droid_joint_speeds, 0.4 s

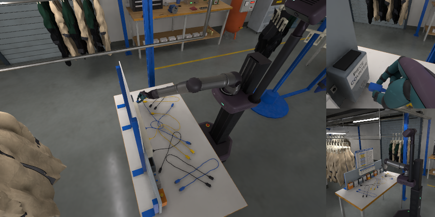R joints -4 80 -43 68 -16 2 122, 733 -299 57, 59 -2 -81, 6 -100 7, 5, tips 15 32 124, 16 59 125, 7 45 64, -10 42 57, -22 42 52. Torso joints 764. Base. Camera 863 679 1087, -23 -61 -76, -94 34 1

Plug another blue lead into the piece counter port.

[0.03, 0.02, 0.03, -0.10, 0.00, 0.06, -0.02, 1.00, 0.000, 0.000, 0.000, 0.000, 0.000, 0.000, 0.000, 0.000, 0.000, 0.000, 0.000, 0.000, 0.000, 0.000, 0.000, 0.000, 0.000, 0.000, 0.000]
